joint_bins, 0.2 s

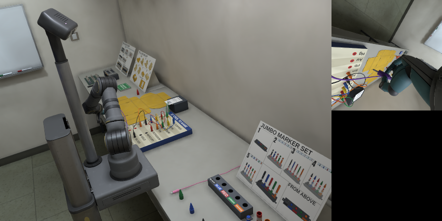R joints -74 39 27 97 -101 48 25, 147 546 210, 90 15 -42, -31 89 -35, 2, tips 14 28 90, 15 47 92, 6 38 53. Torso joints 587. Base. Camera -108 -1091 981, 31 84 -45, 90 -41 -14

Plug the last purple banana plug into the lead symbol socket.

145 136 122 122 97 120 173 0 128 128 128 128 128 128 128 128 128 128 128 128 128
